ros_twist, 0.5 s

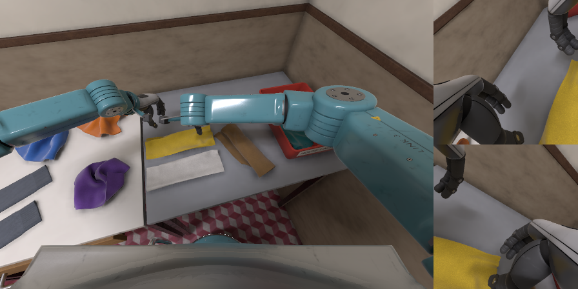R 523 54 88, 3 4 -100, 99 -16 3, 39, tips 15 20 124, 21 74 125, 4 74 125. L 557 216 88, 4 -5 -100, -98 21 -5, 43, tips 15 -18 124, 21 -76 125, 4 -76 125. Base. Head 0 57. Camera 143 0 554, 54 0 -84, 0 -100 0

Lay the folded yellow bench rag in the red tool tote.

right_twist: {linear: {x: 0.004, y: 0.003, z: -0.046}, angular: {x: 0.00, y: 0.00, z: 0.54}}
right_gripper: {position: 0.040}
right_thumb: {thumb_x: 0.000, thumb_y: 0.000, thumb_z: 0.000}
right_index: {index_x: 0.000, index_y: 0.000, index_z: 0.000}
right_middle: {middle_x: 0.000, middle_y: 0.000, middle_z: 0.000}
left_twist: {linear: {x: -0.088, y: 0.021, z: -0.046}, angular: {x: 0.00, y: 0.00, z: 0.53}}
left_gripper: {position: 0.044}
left_thumb: {thumb_x: 0.000, thumb_y: 0.000, thumb_z: 0.000}
left_index: {index_x: 0.000, index_y: 0.000, index_z: 0.000}
left_middle: {middle_x: 0.000, middle_y: 0.000, middle_z: 0.000}
cmd_vel: {linear: {x: 0.000, y: 0.000}, angular: {z: 0.000}}
head: {pan: 0.00, tilt: 0.00}
